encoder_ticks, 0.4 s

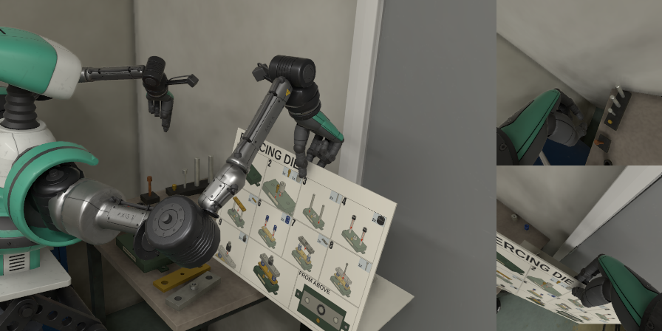R joints 111 75 -62 90 87 -106 12, 443 -439 403, -18 -1 -98, 98 2 -18, 0, tips 15 39 124, 24 50 126, 5 51 124, -10 43 56, -22 42 51. L joints 102 53 -83 106 59 -108 97, 529 267 243, 0 0 -100, -61 -79 0, 0, tips 16 -36 122, 17 -57 123, 6 -44 73, -10 -40 65, -21 -39 59. Torso joints 258. Base. Camera -303 -1242 907, 55 73 -42, 81 -59 4
3308,2906,1339,3070,3037,843,2185,0,15,39,124,24,50,126,5,51,124,-10,43,56,-22,42,51,3207,2651,1100,3257,2721,822,3155,0,16,-36,122,17,-57,123,6,-44,73,-10,-40,65,-21,-39,59,258,0,0,2048

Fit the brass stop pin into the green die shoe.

3309,2904,1339,3069,3037,841,2185,0,25,78,101,17,28,114,5,37,116,-11,42,56,-21,41,51,3133,2562,1059,3100,2676,823,3305,13,15,-27,124,15,-67,125,6,-44,75,-10,-40,67,-21,-39,60,258,0,0,2048
